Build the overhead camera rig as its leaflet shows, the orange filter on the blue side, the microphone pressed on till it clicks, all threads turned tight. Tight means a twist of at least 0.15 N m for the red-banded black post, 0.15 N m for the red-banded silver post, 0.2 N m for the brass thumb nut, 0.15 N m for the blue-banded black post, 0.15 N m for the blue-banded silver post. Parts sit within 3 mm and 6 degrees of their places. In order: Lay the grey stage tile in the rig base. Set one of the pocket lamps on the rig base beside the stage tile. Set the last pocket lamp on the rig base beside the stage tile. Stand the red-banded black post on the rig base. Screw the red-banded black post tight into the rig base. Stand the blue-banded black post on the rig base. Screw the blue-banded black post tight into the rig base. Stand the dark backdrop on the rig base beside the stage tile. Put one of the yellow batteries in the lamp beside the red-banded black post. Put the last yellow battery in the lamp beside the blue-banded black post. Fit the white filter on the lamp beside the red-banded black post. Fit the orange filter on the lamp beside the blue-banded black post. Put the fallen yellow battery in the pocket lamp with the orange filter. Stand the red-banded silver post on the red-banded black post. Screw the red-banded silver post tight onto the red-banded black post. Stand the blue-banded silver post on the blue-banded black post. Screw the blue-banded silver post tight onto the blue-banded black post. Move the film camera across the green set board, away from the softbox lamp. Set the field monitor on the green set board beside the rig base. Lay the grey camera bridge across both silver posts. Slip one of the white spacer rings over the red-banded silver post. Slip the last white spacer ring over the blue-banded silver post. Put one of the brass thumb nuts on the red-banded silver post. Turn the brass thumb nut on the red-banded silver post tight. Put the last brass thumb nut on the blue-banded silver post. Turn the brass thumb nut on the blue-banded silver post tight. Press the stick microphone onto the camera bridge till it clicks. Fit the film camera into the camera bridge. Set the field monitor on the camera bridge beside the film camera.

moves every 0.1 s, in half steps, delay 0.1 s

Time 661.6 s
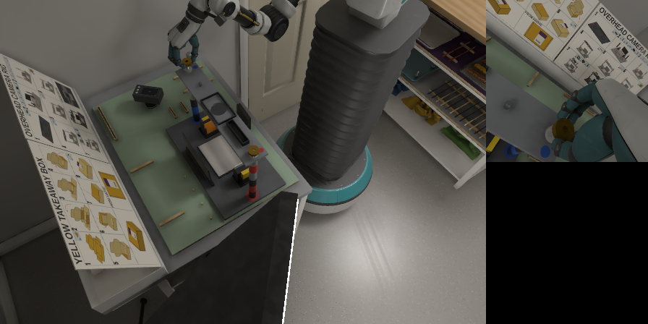C558 R449709467500600499417499444024t515526624i524564625m506566625r490543556l478541551e518711517

hold
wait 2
R503498502
R503500502
R503504502
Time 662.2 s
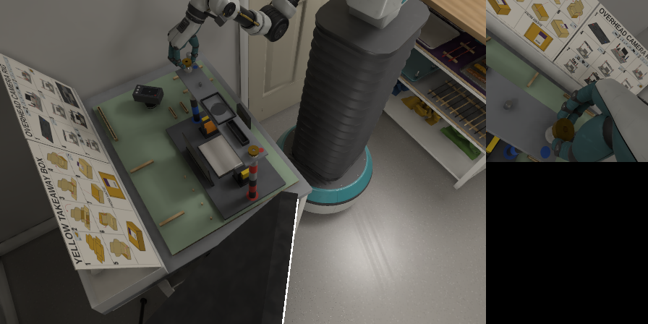C558 R449709467499600498417498444024t515526624i524564625m506566625r490543556l478541551e519711517

R503504500
R503506500
R503506500
R504508501
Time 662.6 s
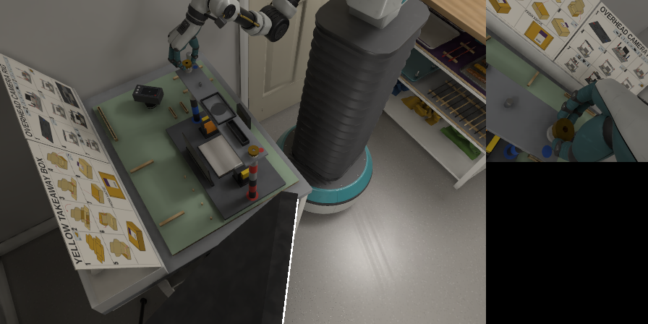C558 R449711467499600498417498444024t515526624i524564625m506566625r490543556l478541551e519712518

R503506500
hold
hold
hold
R504496501501498498500
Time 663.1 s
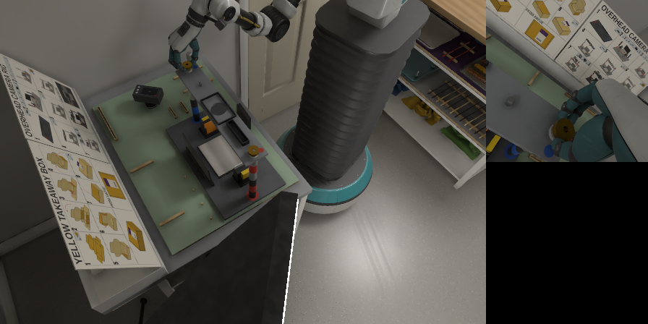C558 R449712467499600498417498444024t515526624i524564625m506566625r490543556l478541551e520713518

R503496502504498498500
hold
Rt501510498i499494499
hold
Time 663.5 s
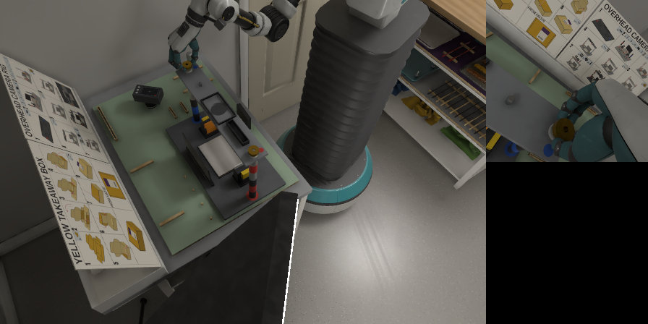C558 R449712468500600500418500443024t515526624i524564625m506566625r490543556l478541551e519712518

hold
hold
R504496501500516500500t500509498
R503496500500536500500
R503496500500572500500
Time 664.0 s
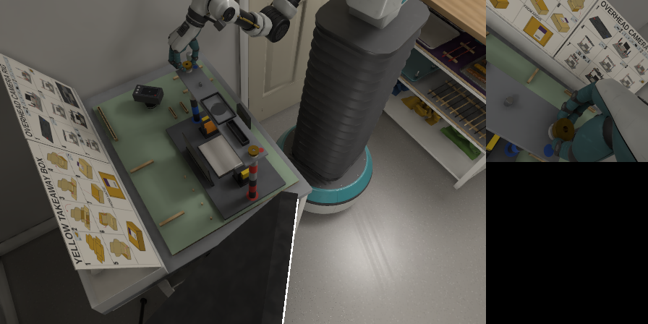C558 R449712468500600500414500448024t515526624i524564626m507566625r490543556l478541551e520712517

R503496502500600500500
R504496501502618501500
R504496501503618500500t502510498
R504496501503606500500t502511498m500494498
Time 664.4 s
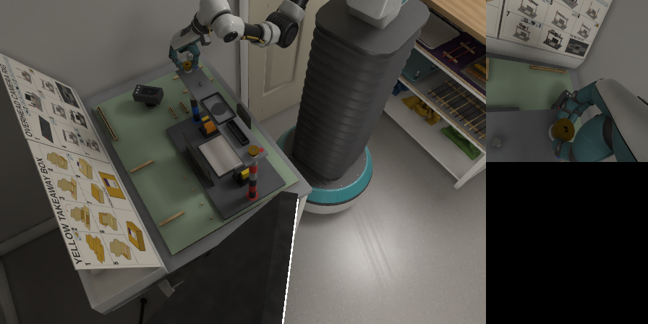C558 R448712467500600499401500515024t514526624i524564626m507566625r490543556l478541551e526709506

R503496502502580501500t502508499i499495499m500495499
R506496502500522500500t500503500i500498500m500498500
R506498502500458500500t500499500i500501500m500501500
R504498501500410500500t499497500i500503500m500503500
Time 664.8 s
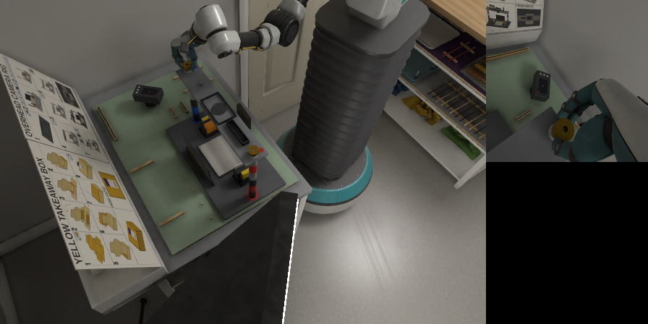C558 R448712468500600500413500550025t515526625i524565626m507567626r490543556l478541551e525701499

R504498501500388500500t499496499i500503499m500504499
R503496500500378500500
R503496500500378500500t500499500
R503496500499380502500t500501500m500500501
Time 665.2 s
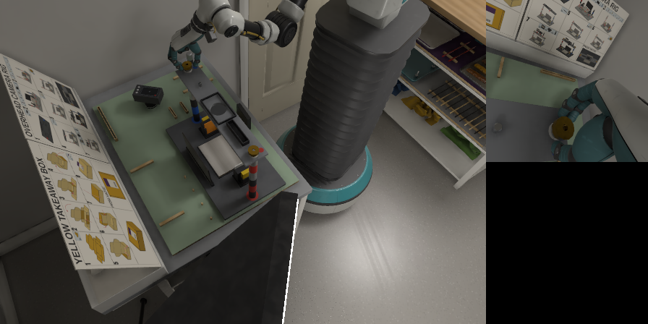C558 R449712468500600501403501477032t514522624i524568626m507571625r490543556l478541551e525710508

R503496500497382500500t500501500i499504500r500498503l500499501
R503494500497380500500i500503500r500498507l501498505
R503494500498378499500i500502500l500499504
R504494501498378499500r500500503l500499503
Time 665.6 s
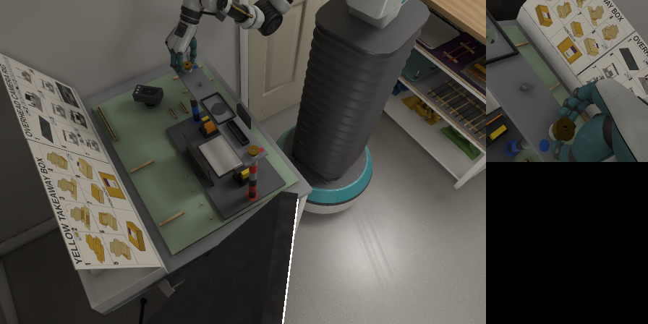C558 R449713468500600501451500413033t515523624i524571625m507571626r490541561l478540554e514711524

R504494501498384499500t500504501i500495500m499495500r500500504l501499505
R503492500497406500500
R503494500497440500500t500505500i500495500
R504496501498482499500i500499500m500498499
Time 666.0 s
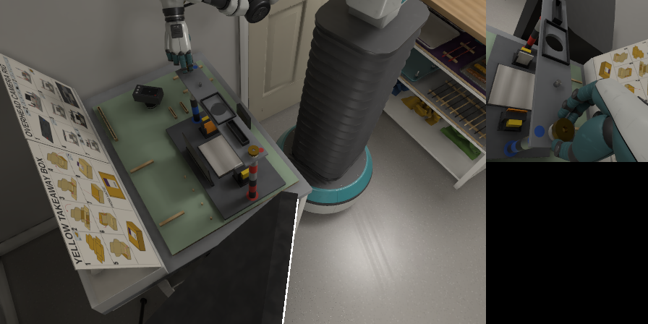C558 R449712468500600500520500402027t515525625i524567626m506567626r490541566l479539559e503699527

R503496502500520500500t500509497i499498499m500497498r500500498l500501498
R503496500500564500500t500512497i499496499m500495498r500500497l500500497
R503498500500600500500i499496499m500494498r500500497l501500497
R504496498500618500500r500500497l501500497
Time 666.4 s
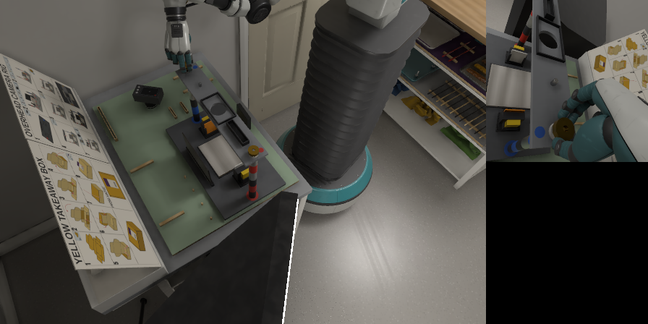C558 R449713468500600500498500400024t515527624i523565625m506567625r490541564l479539557e504701528

R503496500500620500500t501512497i499495499m500492498r500500497
R501496498500620500500r500500497l500500498
R503496500500618500500r500500497l500500498
R503496500503618500500
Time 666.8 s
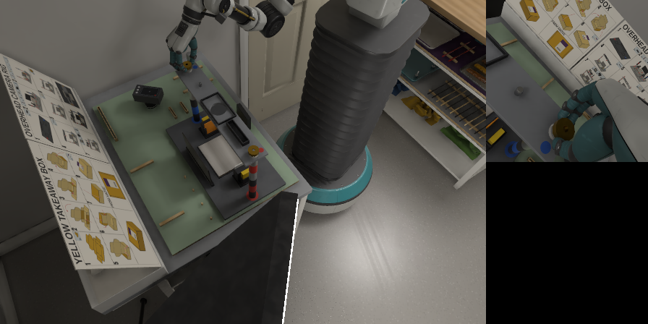C558 R448712468500600499425500434023t515527624i523565625m506566626r490541560l479539554e515712523

R503496500503620500500t501511498i500496499m500494498r500501497l500501498
R503496500503622500500t501510498
R504496501503622500500t501509498i500497499l500501499
R504496501503610500500t501507498i500498499m499495498r499501499l500501499
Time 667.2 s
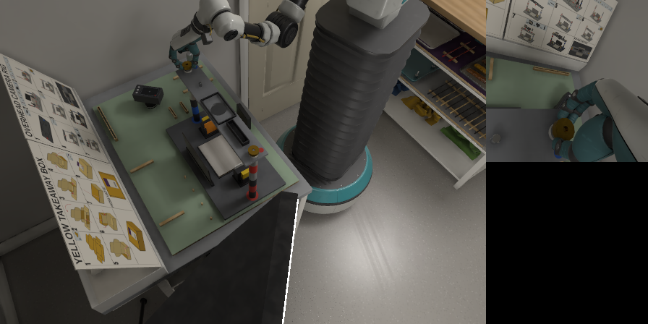C558 R448712468500600499400500510024t515527625i524565625m507566626r490541557l479540552e526710507

R504496501503590500500t501505499m499496499l500501500
R504496501502534501500t500502500i500499500m500498500r500501500
R504496501500470500500t500499500i500501500m501501500r501499500l500499501
R504496501500418500500t500498500i500503500m501503500
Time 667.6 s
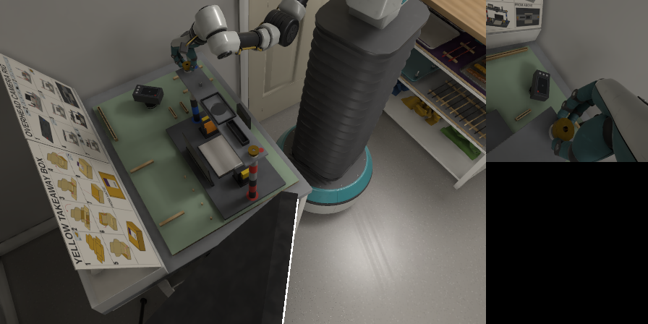C558 R448712467500600500414500551025t515526625i524565625m506567626r490542557l478541552e525701498

R504496501500392500500t499496500i500504500m500505500
R504496501500382500500
R502496501500378500500
R501496498499380502500i500501500r500500501
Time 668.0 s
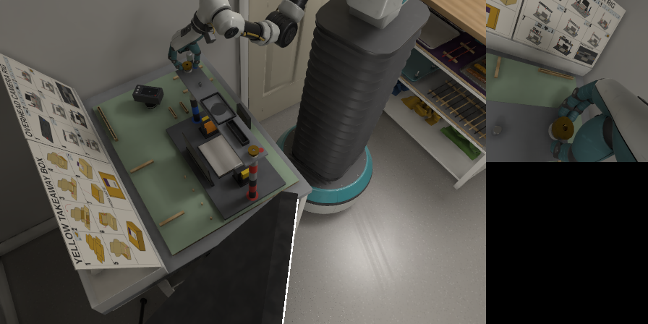C558 R449712468500600500402500481033t515522625i524570625m507571626r491541557l478540552e525710508

R503496500499382502500r499500503l501500502
R506496499498382499500m500499499r499499503l501499505
R504496501498380499500t500501499r500499506
R503496500498380499500l500500503
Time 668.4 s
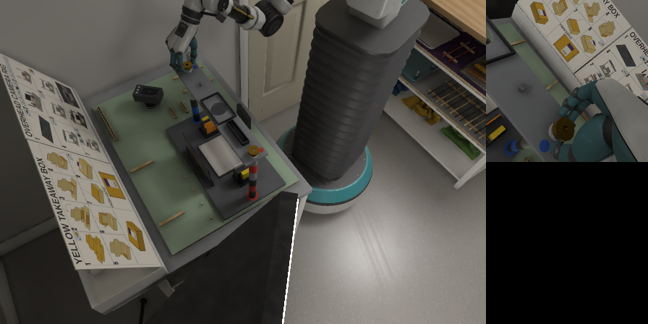C558 R449713468500600501447500415034t515522625i524570625m507571625r490540560l479539555e514711523

R503494500498380499500t500503500i499498500m500498500r500500505l500500503
R503492500498400499500t500504500i499495500m500495500
R503494500498432499500
R504496501498464499500t500501500i500501500m499500500
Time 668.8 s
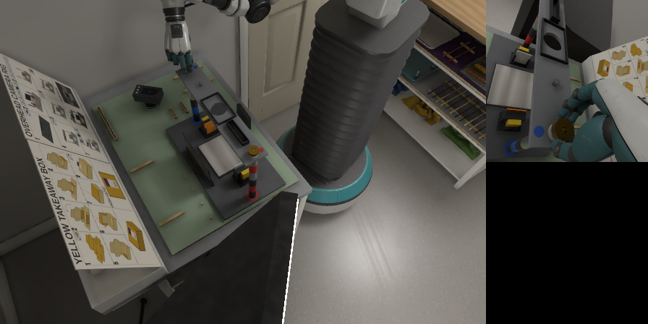C558 R448712468500600500519500402027t515525624i523567625m507567625r490540566l479539559e503700527

Rt500505499i500500499m500500499r500500499
Rt500508498i500498499m500498499r500500497l501500497
R503496500500500500500
Rt499504499i500499500m500499500r500500497
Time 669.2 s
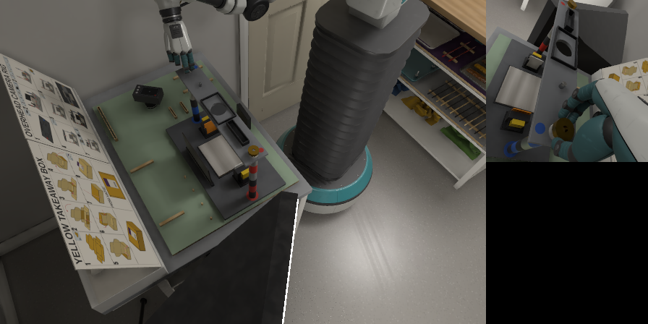C558 R449712468500600500529500404025t516527624i523566625m506567625r490540564l479539558e501696526

Rt499505499m500498499r500500497l500500498
R503496500500504500500t500507499i500498500m500497499r500500497l500500498
R503496500500518500500t500509498r500500497l500501498
R503496500500542500500t500510497i499497499m500497499r500500497l501501498
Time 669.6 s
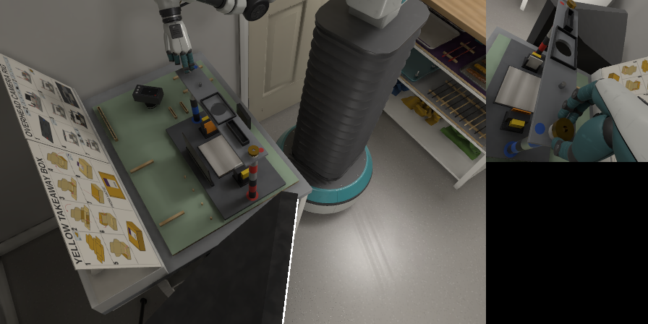C558 R448712468500600500527500404025t516527624i524566625m506567624r490540560l479539555e501696526

R503496500502578501500t500511497m500496499l500501498
R504496498502604501500r500501498l500501498
R504496498500618500500i500495499m499494498
R504496498500622500500l500501499
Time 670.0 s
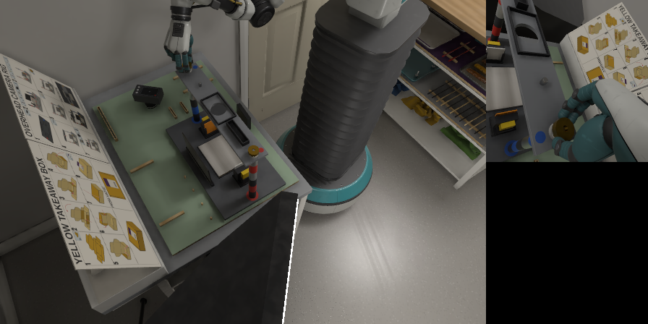C558 R449712468500600500472500404024t515527624i523566624m507567625r491540558l479541552e507705529

R503496500500620500500r499501499l500501499
R503496500502618501500
R502496501502618501500
R504496501503620500500t502511498r500502499
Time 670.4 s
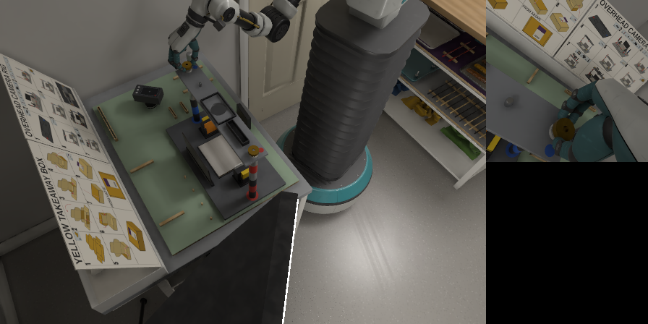C558 R449712467500600499411500455023t515527624i524565625m506567624r490541557l478542551e520712518

R504496501503622500500
R503496500503620500500
R504496501503604500500
R504496501503576500500t501508498i499497499m500496499
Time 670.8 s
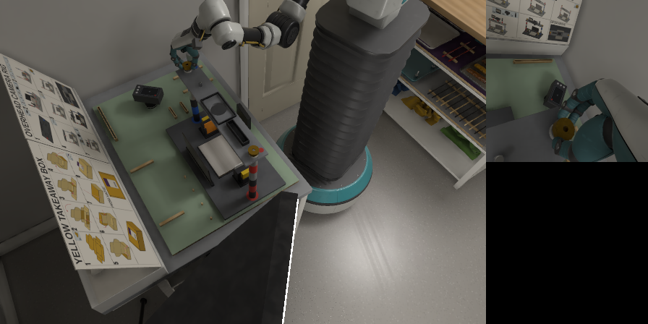C558 R448712467500600499406500535023t515528624i524565625m506567624r490543556l478542551e526706503

R504496501502514501500t500502500i500499500m500499500
R504496501502454501500t500499500i500501500m500501500
R505496504500408500500t500497500i500503500m500503500
R503496502500388500500
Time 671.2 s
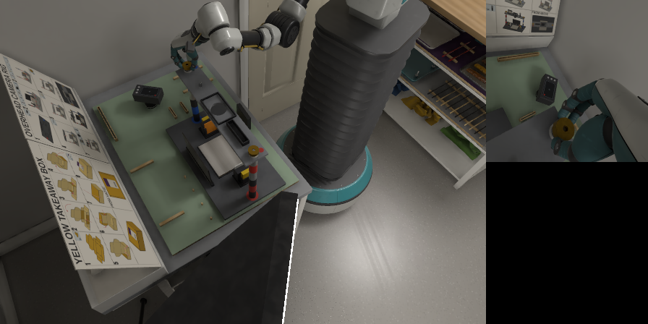C558 R449712467500600500406500535026t516526624i524567625m506568625r490543556l478542551e526704500

R502496501500378500500
R503496500500380500500m500499500
R503496500499382502500m500499500
R504496498499382502500t499499500i500501500m501500500r500499502l500499501
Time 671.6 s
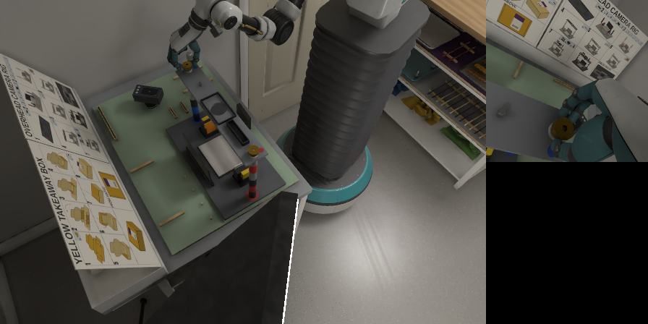C558 R449712468500600501410500456030t516524624i524569625m506569625r490543556l478542551e523712513

R503496500498380499500m500501500
R504496501498380499500r500497503l501497503
R504494501498380499500t500499500r500499505l501499505
R504494501498384499500t500505500i500497500m500496500r500499508l501499507
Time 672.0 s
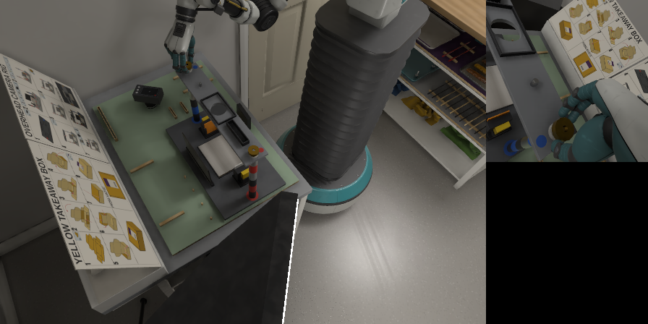C558 R449713468499600501472500404031t515524624i524570625m506570625r490540559l479539553e510708527

R503494500498410499500
R503496500498444499500i500497500m500496500
R503496500498486499500t500502499i500501500m501500500
R502496501500524500500t499507498i499500500m500499499r500500499l500500499
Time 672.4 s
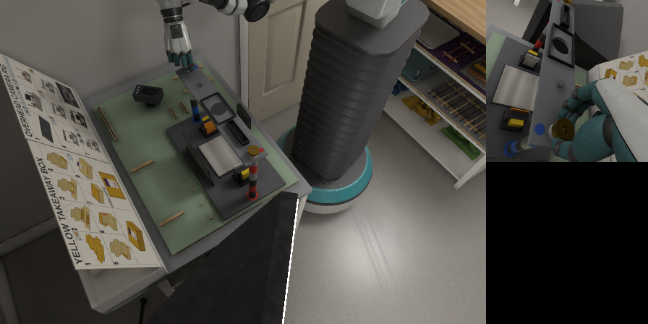C558 R449713468500600500526500403026t516526625i524567625m506567625r490540566l479539559e502697526

R503496500500568500500t499512497i499497500m500496499r500500497l500500497
R504498501500602500500l501500497
R504496498500618500500t501508498r500500497
R504496498500622500500t502509498i500497499m500494498r500500497l501501497
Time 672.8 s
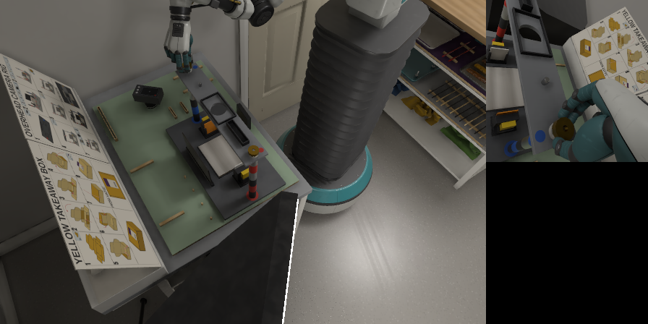C558 R449713468500600500475500403025t515528624i523567625m506568625r490540563l479539557e506705529

R502496497500618500500t502510498i500496499
R503496500500618500500t502512497m500493497r500500497l500500498
R503498500503618500500i499496499r500501497l500500498
R503496500503620500500t502513497i499495499l500500498
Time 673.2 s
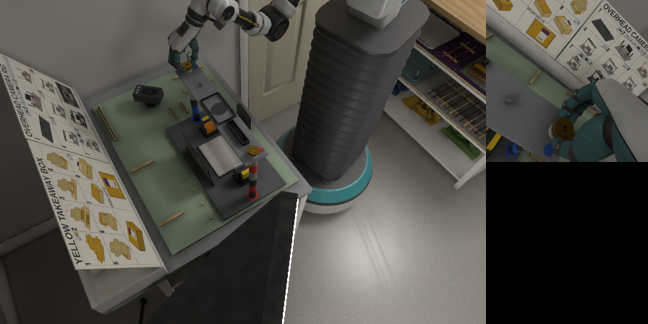C558 R448713468500600499412500452024t516527624i524566625m507567625r490540560l479540554e519713519

R503496500503622500500t501513497m499493498r500501498l500501498
R503496500503620500500
R504496501503608500500r499501498l500501499
R504496501503586500500t501510498i499496499m500495499r499501499
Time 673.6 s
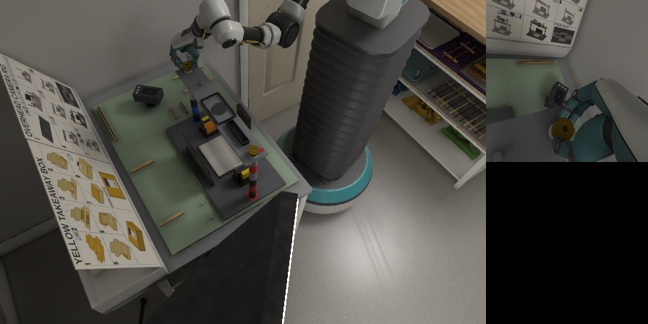C558 R448713468500600499405500531024t516528624i524566625m506567625r490541557l479541552e526707503

R504496501502528501500t500504499i500498499m500498499r500500501
R503496500500466500500t500499500i500501500m500501500l500499501
R504496501500414500500t500497500i500503500m500503500
R503496502500390500500t499497500i500504500m500503500
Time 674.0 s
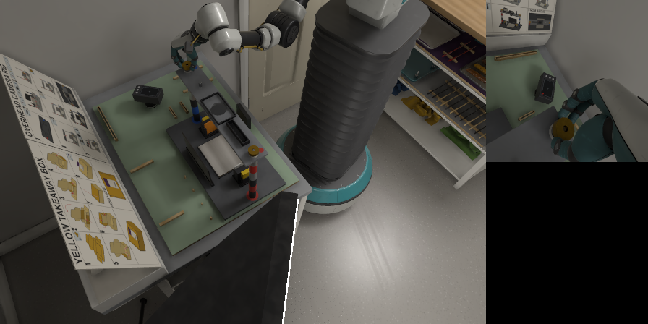C558 R448713467500600500408500538026t517526624i524567625m506568625r490541558l478540552e526703500

R503496502500380500500
R502496501499378502500t500498500i500501500r500499501l501500501
R503496500499380502500t500499500r500500502l501499502
R504496498499380502500r500500502l501499505
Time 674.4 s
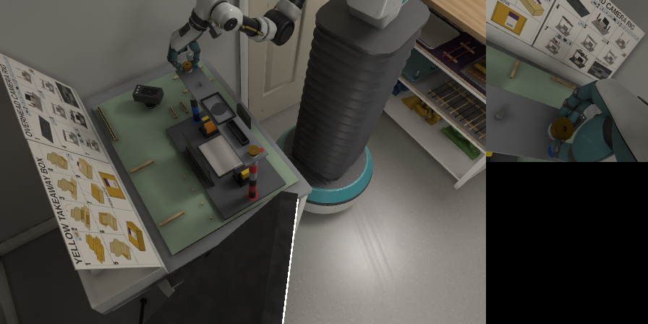C558 R448713468500600500409500459032t516524624i524570625m506570625r490541558l479540553e523712512

R504496498498382499500t499499500r500501504
R504496498498378499500i500501500r500500504
R504494501498378499500l500500502
R504494501498380499500t500504500i500497500m500497500r500499504l500500502
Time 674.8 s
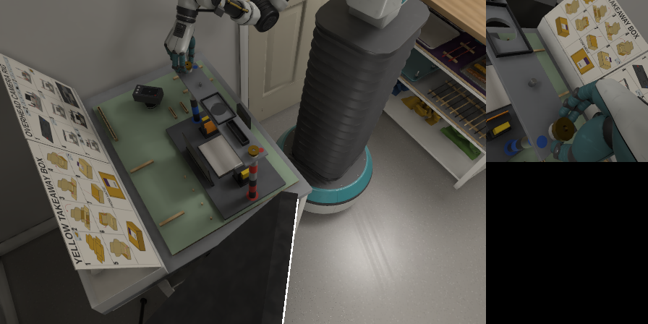C558 R448713468500600501467501405033t515523624i524571625m506570625r490541563l479539557e511709527

R503492500498402499500t500505500m500495500l500500502
R504492498497434498500t500505500i500496500
R506494499498466499500t500502500i500501500m500499500
Rt500507498i500499500m500499499r499500498l500500499
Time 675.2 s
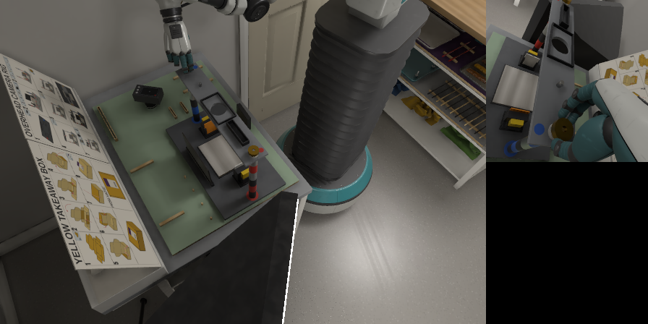C558 R448713468500600500526500403026t516525625i524567625m506567625r491540566l479539560e502697526

Rt500512497i499497499m500496498r500500497l501500497
Rt500513497i499495499r500500497
Ri500495499m500494498r500500497l501500497
R503496500499506502500t499508498i500497500m500495499r500500497
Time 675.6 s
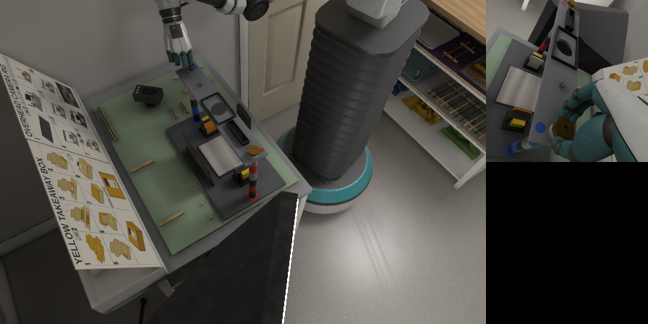C558 R449713468500600500529500404024t516528624i523566625m506567625r490540563l479539557e501696525

R503496500499520502500r500500497l500500498
R503496500500546500500t499509498r500500497l500500498
R503496500501580498500l500501498
R503496500500606500500t500509498i500498499r500501497l500501498
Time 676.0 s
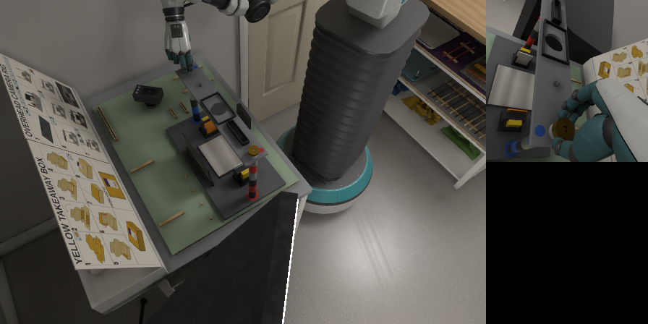C558 R449713468500600500508500400024t515527624i524566625m506567625r490540560l479539554e503699528

R503498500502620501500
R504496498500620500500t501511497i499497499l500501498
R503496500500618500500t501512497m500494498r499501499
R503496500502618501500i499496499l500501499
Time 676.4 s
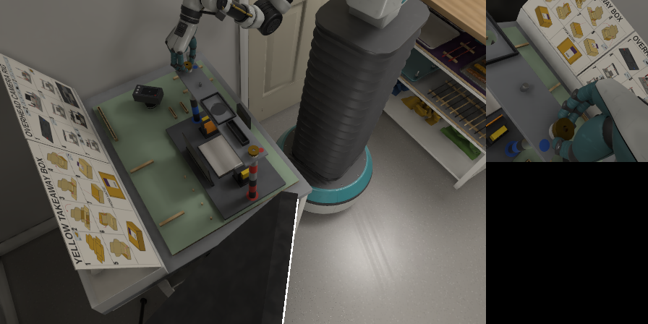C558 R449712468500600499434500425024t515528624i524566625m506567625r491541557l479541552e513711525

R503496500503620500500t501512497m500493497r499501499l500501499
R503496500503620500500r500501499
R502496501503622500500r500502499
R503496500503618500500
